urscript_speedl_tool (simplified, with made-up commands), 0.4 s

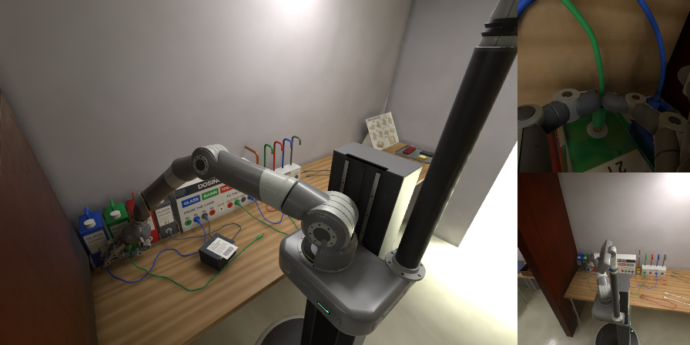R -572 795 710, -40 90 -17, -69 -43 -58, 0, tips 0 -15 160, 30 94 176, 0 8 162, -30 94 176. Base. Camera 841, -1 48 88, 100 1 0

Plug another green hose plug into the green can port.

speedl(in_tool([-0.024, 0.003, -0.012, -0.02, -0.07, -0.08]), a=5)
rq_move(255)
set_thumb([0.000, 0.003, -0.002])
set_index([0.000, 0.000, 0.000])
set_middle([0.000, 0.000, 0.000])
set_ring([0.000, 0.000, 0.000])
set_base([0.000, 0.000, 0.000])
